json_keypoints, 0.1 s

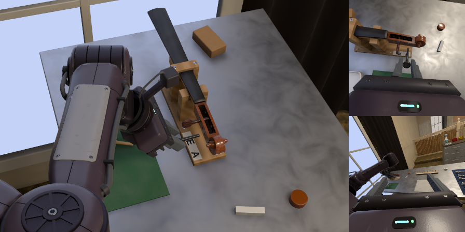R 412 -38 390, 22 97 -9, 95 -23 -23, 110. L 271 628 88, 33 49 -81, 83 -56 0, 21. Camera 537 186 832, -32 52 -80, 81 58 6
{"right": {"points": [386.2, -155.2, 400.6, 350.8, -23.4, 405.1, 473.8, -53.5, 375.7]}, "left": {"points": [231.9, 569.5, 184.7, 288.5, 616.7, 87.8, 254.5, 639.4, 87.6]}}

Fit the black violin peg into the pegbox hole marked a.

{"right": {"points": [386.1, -155.1, 400.5, 350.7, -23.3, 405.0, 473.8, -53.4, 375.7]}, "left": {"points": [236.8, 575.5, 186.4, 283.6, 626.9, 88.0, 266.9, 638.0, 87.9]}}
